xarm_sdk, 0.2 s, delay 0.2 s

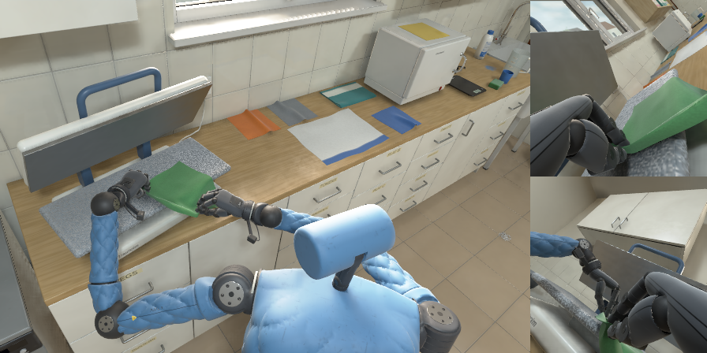R 374 419 1019, 4 83 -56, 3 56 83, 0, tips 16 39 124, 24 53 125, 6 52 126, -13 48 121. L 408 620 1020, 50 3 -86, -86 9 -50, 0, tips 13 -41 123, 24 -51 125, 6 -51 125, -13 -47 121. Camera -409 176 1911, 74 5 -67, 16 -98 10
right.set_servo_cartesian([374.3, 419.3, 1018.8, 124.1, -0.3, 177.2])
right.set_gripper_position(0)
right.move_thumb(16.3, 38.7, 124.3)
right.move_index(24.0, 52.9, 125.5)
right.move_middle(5.6, 52.0, 125.8)
right.move_ring(-12.6, 47.6, 121.2)
left.set_servo_cartesian([408.0, 620.2, 1020.0, -150.0, 4.1, -93.3])
left.set_gripper_position(0)
left.move_thumb(13.1, -40.7, 122.8)
left.move_index(23.8, -51.0, 125.1)
left.move_middle(5.6, -51.0, 125.3)
left.move_ring(-12.6, -47.3, 121.2)

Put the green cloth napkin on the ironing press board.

right.set_servo_cartesian([373.6, 419.1, 1017.0, 124.2, -0.3, 177.3])
right.move_thumb(22.0, 75.9, 105.2)
right.move_index(21.9, 31.0, 114.9)
right.move_middle(5.6, 39.1, 118.7)
right.move_ring(-12.9, 49.0, 121.2)
left.set_servo_cartesian([408.0, 620.5, 1018.1, -150.1, 4.1, -93.3])
left.move_thumb(18.1, -56.6, 116.9)
left.move_index(22.8, -37.0, 120.1)
left.move_middle(5.6, -45.0, 122.3)
left.move_ring(-12.1, -47.3, 121.2)
